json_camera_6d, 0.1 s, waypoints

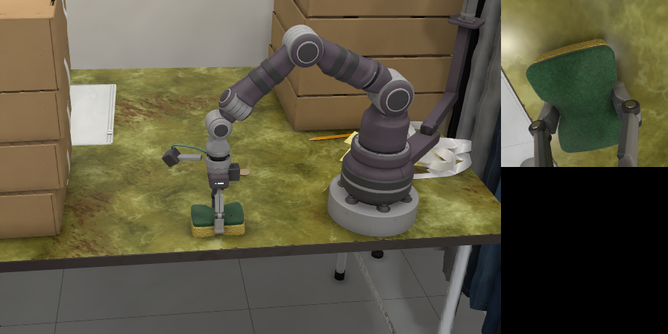R -61 91 1227, -4 86 50, -14 -50 85, 48. Camera 1470, 4 -86 -50
{"arm": {"position": [-0.061, 0.091, 1.227], "rotation": [-0.989, 0.042, -0.140, -0.142, -0.503, 0.853], "gripper": 0.048}}

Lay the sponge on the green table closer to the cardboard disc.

{"arm": {"position": [-0.025, 0.085, 1.245], "rotation": [-0.988, 0.041, -0.148, -0.149, -0.503, 0.851], "gripper": 0.046}}
